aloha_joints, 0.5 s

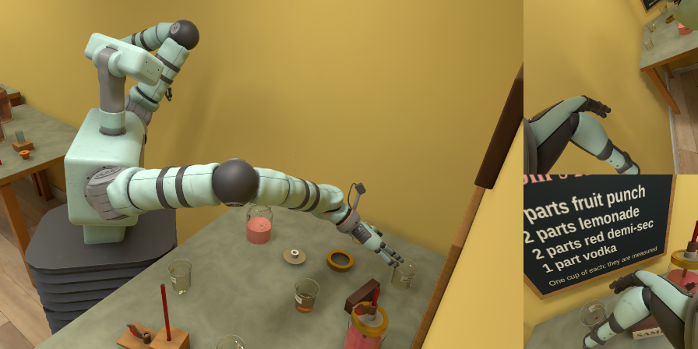R joints 113 56 -126 78 -141 59 -19, 720 -343 131, 79 16 -59, 11 -99 -13, 78, tips 13 -6 105, 18 85 106, 4 85 105. L joints 146 36 68 137 -78 -124 -104, 130 433 260, 0 0 -100, -100 0 0, 81, tips 13 10 103, 18 -89 104, 3 -89 105. Torso joints 235. Camera 239 -990 759, 19 84 -51, 98 -19 5
[2.545, 0.623, 1.195, 2.392, -1.363, -2.164, -1.820, 1.00, 0.013, 0.010, 0.103, 0.018, -0.089, 0.104, 0.003, -0.089, 0.105, 1.975, 0.976, -2.193, 1.364, -2.462, 1.036, -0.334, 0.97, 0.013, -0.006, 0.105, 0.018, 0.085, 0.106, 0.004, 0.085, 0.105, 0.235]

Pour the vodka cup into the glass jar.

[2.548, 0.621, 1.193, 2.392, -1.364, -2.165, -1.817, 1.00, 0.013, 0.010, 0.103, 0.018, -0.089, 0.104, 0.003, -0.089, 0.105, 2.047, 0.657, -2.220, 1.437, -2.533, 1.398, -0.128, 0.97, 0.013, -0.006, 0.105, 0.018, 0.085, 0.106, 0.004, 0.085, 0.105, 0.235]
